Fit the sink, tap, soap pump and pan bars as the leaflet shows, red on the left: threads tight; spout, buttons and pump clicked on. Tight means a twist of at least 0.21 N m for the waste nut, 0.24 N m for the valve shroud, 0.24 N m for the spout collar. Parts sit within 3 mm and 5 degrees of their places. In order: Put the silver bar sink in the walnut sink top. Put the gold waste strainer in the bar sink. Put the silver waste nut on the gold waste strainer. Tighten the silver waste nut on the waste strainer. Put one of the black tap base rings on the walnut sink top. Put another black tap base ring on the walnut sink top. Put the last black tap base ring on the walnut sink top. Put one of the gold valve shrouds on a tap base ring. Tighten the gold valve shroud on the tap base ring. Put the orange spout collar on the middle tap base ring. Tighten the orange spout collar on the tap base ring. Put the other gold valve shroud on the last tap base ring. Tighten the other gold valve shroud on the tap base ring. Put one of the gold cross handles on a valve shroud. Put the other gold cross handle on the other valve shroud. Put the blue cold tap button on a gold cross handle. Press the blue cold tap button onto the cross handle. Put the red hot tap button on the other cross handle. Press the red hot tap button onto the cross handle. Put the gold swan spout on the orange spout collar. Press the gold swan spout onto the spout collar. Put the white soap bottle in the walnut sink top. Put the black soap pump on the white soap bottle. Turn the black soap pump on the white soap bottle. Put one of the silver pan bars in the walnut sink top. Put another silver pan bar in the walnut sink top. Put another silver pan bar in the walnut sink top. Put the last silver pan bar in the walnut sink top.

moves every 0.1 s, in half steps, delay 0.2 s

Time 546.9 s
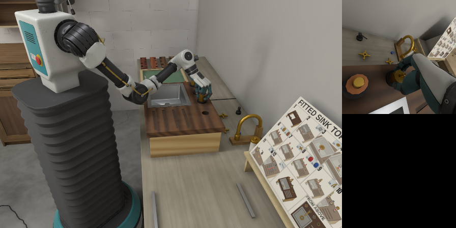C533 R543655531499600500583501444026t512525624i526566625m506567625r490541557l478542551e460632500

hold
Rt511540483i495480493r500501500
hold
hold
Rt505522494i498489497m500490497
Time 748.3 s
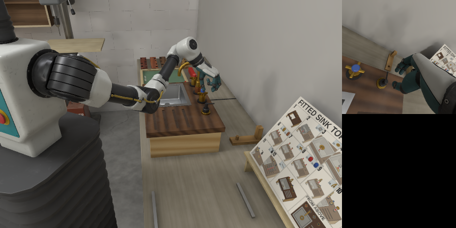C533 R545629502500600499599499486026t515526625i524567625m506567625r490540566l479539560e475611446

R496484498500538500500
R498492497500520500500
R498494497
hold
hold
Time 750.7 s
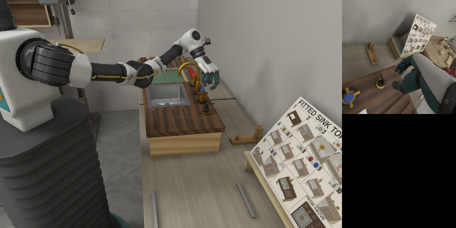C533 R545625502500600499571500430026t515526625i524567625m506567625r490540566l479539560e468597470

B521529470
B513519480
B506509491
hold
hold
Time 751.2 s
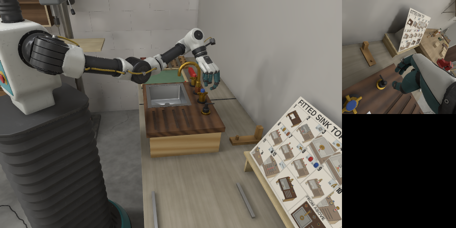C533 R546625502500600499561500421026t515526625i524567625m506567625r490540566l479539560e465598479

hold
hold
hold
hold
hold
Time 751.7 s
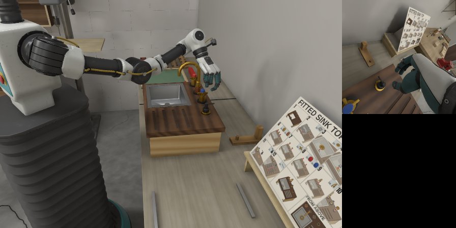C533 R547625500499600500561500421026t515526625i524567625m506567625r490540566l479539560e465598479

hold
hold
hold
hold
R496504501e503506500
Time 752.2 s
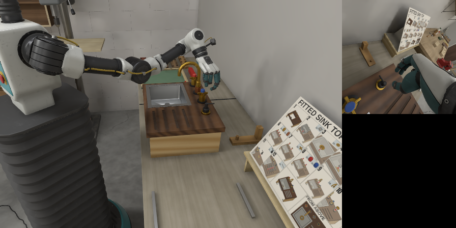C533 R546625501500600500561500421026t515526625i524567625m506567625r490540566l479539560e465598479

R496520501e503522500
R496542501e502542499
R497552500e502552499
R497552500e503554500
R497544500e503552500
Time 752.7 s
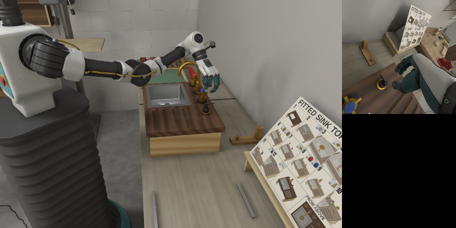C533 R546630501499600499561500421026t515526625i524567625m506567625r490540566l479539560e465602479

R497534500e504548502
R496518498e507538502
hold
hold
hold
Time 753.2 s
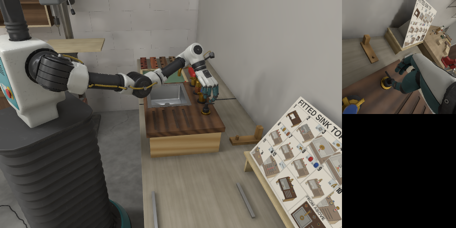C533 R546641501499600499561500421026t515526625i524567625m506567625r490540566l479539560e465615480

hold
hold
Rt500496499i500504500m500504500
Rt500491499i500509500m500509500
hold
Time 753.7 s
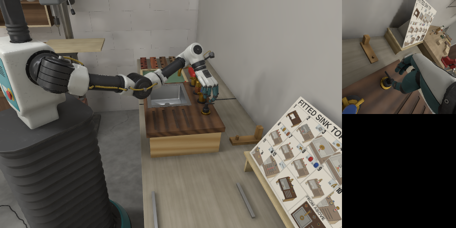C533 R546641501500600499561500421026t515526625i524567625m506567625r490540566l479539560e465615480

hold
hold
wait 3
R496498501
R492512503
R488528504
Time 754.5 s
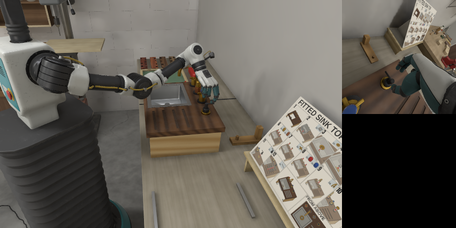C533 R546641501499600499561500421044t515518624i524576625m506576625r490540566l479539560e465615480

R488542504
R491544502
R496542501502498499500
R497538500
R496530498
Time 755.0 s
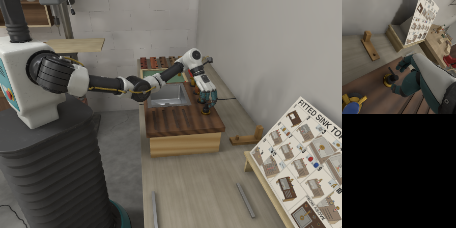C533 R545649502499600499561500421044t515518624i524576625m506576625r490540566l479539560e463619479

R496522498
R494514499
hold
hold
hold
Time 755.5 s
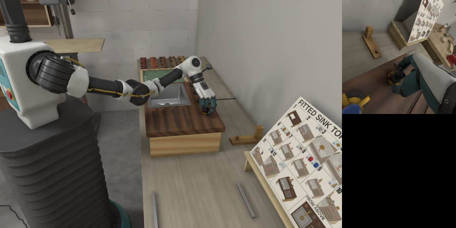C533 R545657502500600500562500421044t515518624i524576625m506576625r490540566l479539560e462622478

Rt500505500i500495500m500495500
hold
Ri500495500m500495500
Rt500503500i500495500m500495500
Rt500503500i500495500m500496500
Ri500495500m500495500
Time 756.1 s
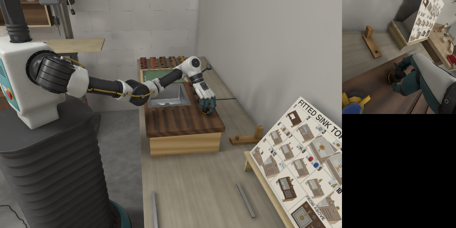C533 R545657502500600500562500421034t515522624i524571625m506571625r490540566l479539560e462622478

Rt500503500i500495500m500495500
Rt500499500i500499500m500495500
R497496500t501503500i500499500m500500499
Rt501508499i499497499m500499499r500500497l501501498
Rt501509499
Rt501509498i500495499m500496499r500500497l501500497
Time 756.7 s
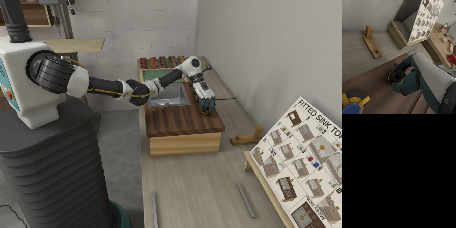C533 R545657502500600500562500421028t515523624i524566626m506566625r490540566l479539560e462622478

Rr500500497l500500498
Ri500494499m500495499r500500497l500500498
Rr500500497l500500498
Rr500500497l501501498
R497496500500498500500
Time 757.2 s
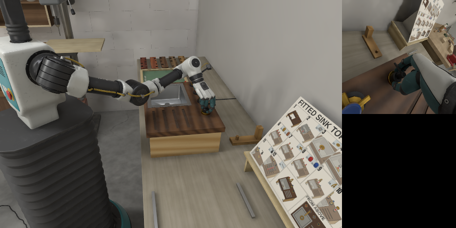C533 R545657502500600500562500421026t515525624i524565626m507566625r490540561l479539556e462622478

R497496500500480500500i499496499m499497499r500501498l500501498
R497496500500456500500
R497496500500440500500
R497496500500436500500r499501499l500501499
R499496498499436498500
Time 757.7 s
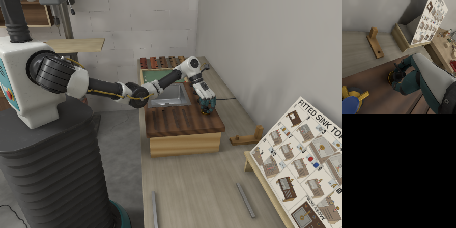C533 R545657502500600500572500430026t515524624i524565626m506566625r490541558l479541553e461626476

R497496500499438498500
R498496501500438500500t500508499r500501499
R498496501500438500500
R497496500500436500500
R497496500500436500500
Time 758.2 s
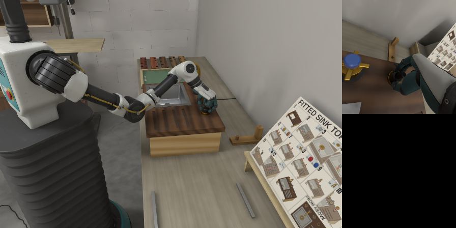C533 R545657502500600499597500477026t515524624i524565626m506566625r490542557l478542552e458637466

R497496500500436500500
R498496501502438499500
R497496500503438500500t501508498m500496498r500501500
R497496500501442502500
R497496500500460500500
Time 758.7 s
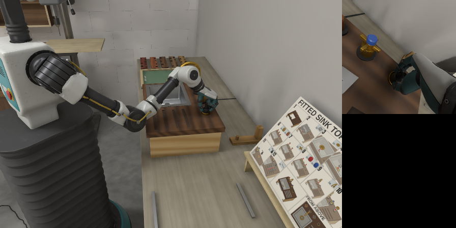C533 R545657502500600499597500526026t515524625i524565626m506566625r490542557l478542552e460641455

hold
Rt500507499m500497499
R497496500500500500500t500506499i499497499r500500501
Rr500499501l500499501
hold
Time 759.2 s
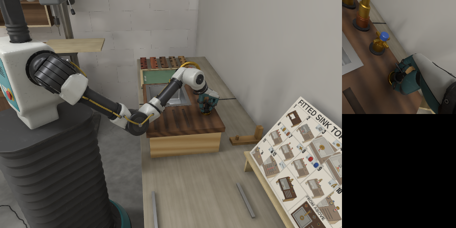C533 R545657502500600500583500556026t515524624i524564626m506565625r490543557l478542552e463641449

Rt500503500i500498500m500499500
Rt500501500i500499500m500499500r500501499l500501499
Rt500498500i500502500m500502500
Rt500496500i500504500m500504500
Rt500493500i500510500m500508500r500499502l501500501
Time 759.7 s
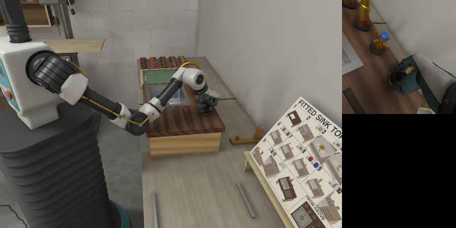C533 R545657502500600500583500556027t515523625i524565626m506566625r490543557l478541552e464640449

Rt500495500r500500503l501498503
Rt500499500i500505500r500498505l501497504
Rt500502500r500500504l500498504
Rr500500503l500500503
Rr500500502l500501503
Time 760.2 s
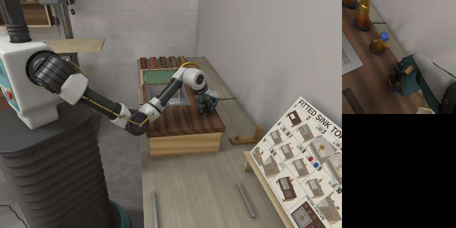C533 R545657502500600500583500556042t515517625i524574626m506574625r490542560l479540555e464640449

Rr500500502l500500502
R497494500
R497490500r500499502
R497484500l501500501
R496476501
R496468501
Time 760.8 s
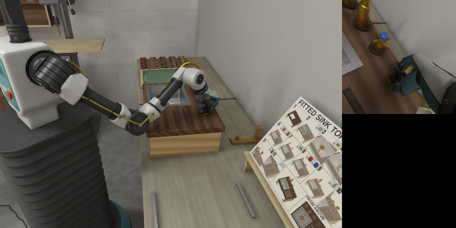C533 R545656502500600500583500556040t515519625i524574626m506574625r490541565l478539559e464640449

R496456501500510500500
R497446500500530500500
R496444501500544500500
R493452500500544500500
R494464499499534498500
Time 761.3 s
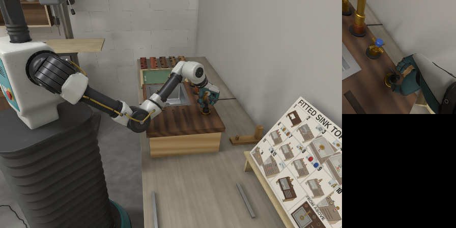C533 R545650502500600500585500553040t515519625i524574626m506574625r490541566l479539560e465638452

R496480498499520498500
hold
hold
hold
R496488501t500496500i500504500m500504500
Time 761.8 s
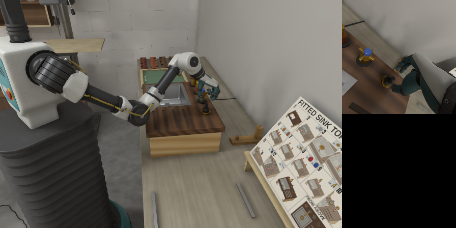C533 R544641502500600500596500527040t515519625i524574626m506574625r490541566l479539560e464636459

R496478501t500485500i500516500m500516500
Rt500474500i500526500m500527500
R497488500t500475499i500524499m500526500
Rt500484498i500514498
hold
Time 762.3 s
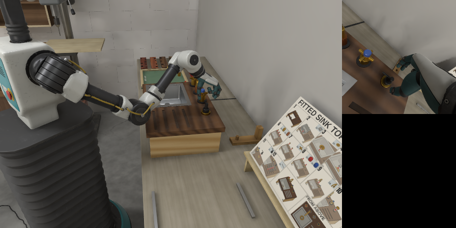C533 R544639502500600500596500527071t515504626i524591627m506590626r490541566l479539560e464635460

hold
B502500496
B507500484
B513500467
B519500451
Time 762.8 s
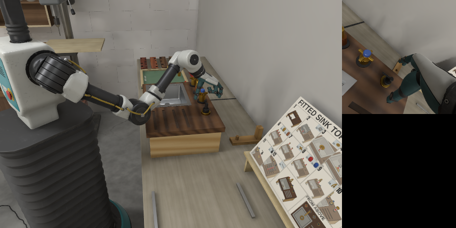C533 R544639501500600500596500527096t515489623i524605625m506606626r490541566l479539560e465635459

B524500440
B527499434
B527499434
B525499439
B520500451
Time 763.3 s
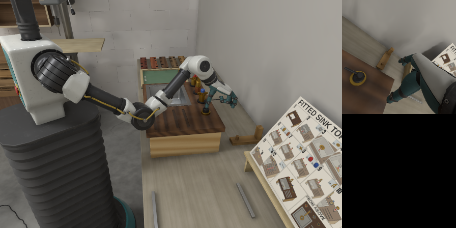C533 R557639477500600499600500509096t515489623i524605625m506606626r490541566l479539560e471635450

B514500465
B506500482
hold
hold
hold
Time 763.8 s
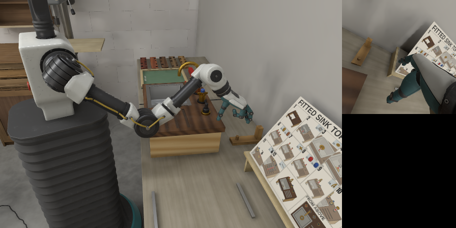C533 R565639453500600500600500493096t515489623i524605625m506606626r490541566l479539560e475635440

hold
hold
hold
hold
hold
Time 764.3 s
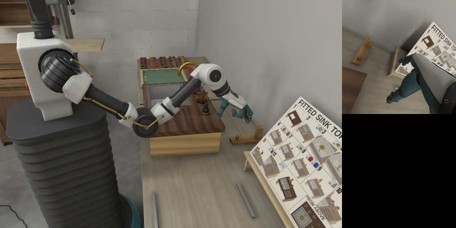C533 R564639453500600500600500493096t515489623i524605625m506606626r490541566l479539560e475635440

R497508482500498500500
R495524461500496500500
R497544432500492500500
R496558412500490500500
R495566401500488500500
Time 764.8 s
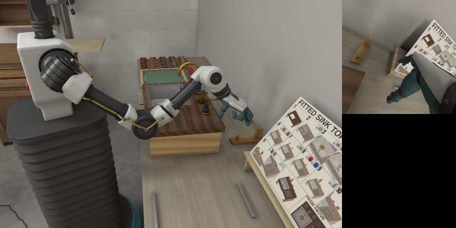C533 R564641450500600499600500494096t515489623i524605625m506606626r490541566l479539560e474636437

R496568398502488499500
R494570396502488499500
R494570396500488500500
R496568398500488500500
R495568401500488500500
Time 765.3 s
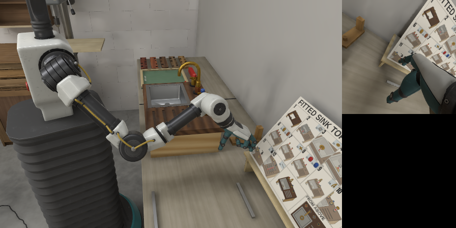C533 R564658426500600500600500504096t515489623i524605625m506606626r490541566l479539560e467639409

R495572411500490500500
R496572425500492497500
R496564455
R497548482
R497526500
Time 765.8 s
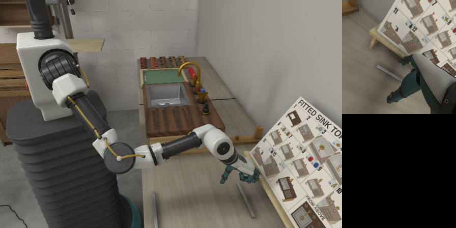C533 R564677403500600500599500513096t515489623i524605625m506606626r490541566l479539560e460636391

hold
hold
R498496501
hold
R498504501
R498516501
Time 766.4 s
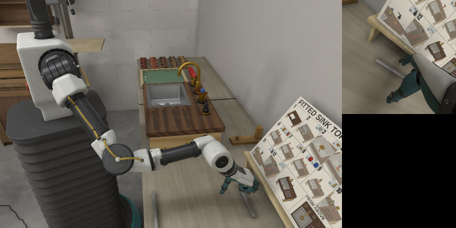C533 R564684400501600500599499514096t515489623i524605625m506606626r490541566l479539560e459637392

R498526501
R497530500
R496532501
R497532500498500501500
R493528500
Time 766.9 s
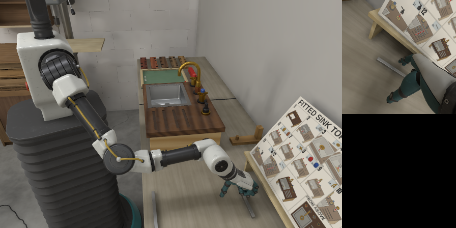C533 R564688400501600500599499514096t515489623i524605625m506606626r490541566l479539560e459638394

R488522501
R477514500
R470504497
R464498495
R462496496m500499500
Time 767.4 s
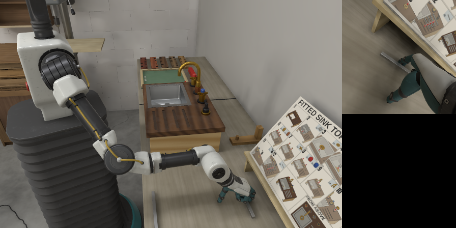C533 R562696400500600500599500514096t515489623i524605624m506606626r490541566l479539560e458641396

R460496497
R462494496
R472488499
R487476500m501499500
R504468502
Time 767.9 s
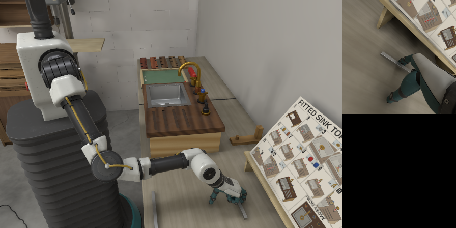C533 R554696399500600500599500514096t515489623i524606624m506606625r490541566l479539560e450640387

R514464502
R519468506
R522472506m499500500
R525476506
R526476505
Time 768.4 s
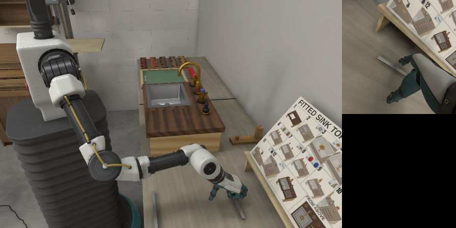C533 R554690399500600500599500514096t515489623i524605624m507605625r490541566l479539560e450638384

R526478505
R526476505
R521480504
hold
hold
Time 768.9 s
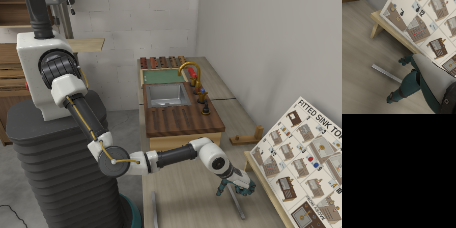C533 R561685400500600500599500514096t515489623i524605625m506605625r490541566l479539560e457637390

hold
hold
R500518500500498500500t500510501i500495501m500494500
R503540500500496500500t500516501i500488501m500488500
R504548502502496499500t500515501i500487500m500488500
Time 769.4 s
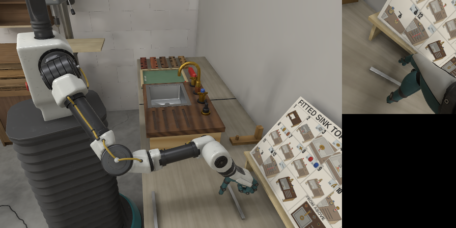C533 R563684400500600500599500514096t515489623i524605625m506605625r490541566l479539560e458637391

R504542502t500512500i500490500m500488500
R500534500t500513500i500489500m500488500
R498524501t500514500i500488500m500488500
R497510502t500512500i500489500m500488500
Rt500510500i500488500m500488500
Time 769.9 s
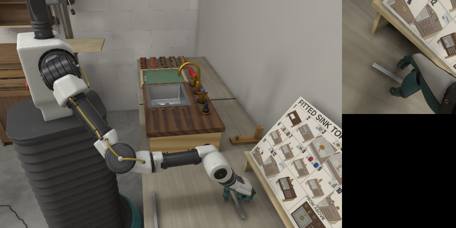C533 R564695400500600500599500516058t515512624i524585626m506585625r490541566l479539560e460639396

Rt500509500i500488500m500488500
R497496500t500499500i500499500m500499500
Rt501505499i500497499m500497499r500500499l500500499
Rt500499500i500498500m500499500r500500501l500499500
Rt500505499i500495499m500496499r500500499l500500499
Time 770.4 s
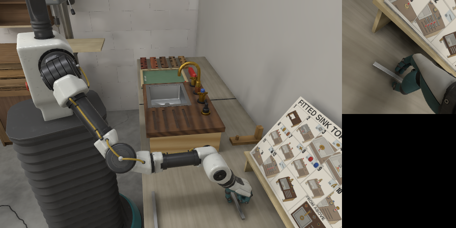C533 R564697400500600500599500516033t515523625i524572626m506572625r490541566l479539560e460640397

Rt500506499i499495499m500496499r500500497l500500497
Rt500501500i500499500m501500500r499500500l500500501
Rt500502500i500499500m500499500r500500501l500500501
Rt500499501i500499501m500498501r500500502
Rt500501500i500499500m500499500
Rt500503500i500496500m500496500
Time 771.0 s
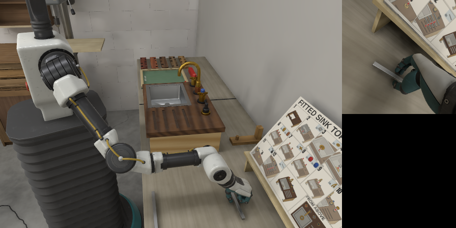C533 R564697400500600500599500516024t515528624i524567625m506568625r490540565l479539559e460640397

Rt500504500i500495500m500495500
hold
Rt500503500i500496500m500496500
Rt500503500i500495500m500495500
Rt500504500i500495500
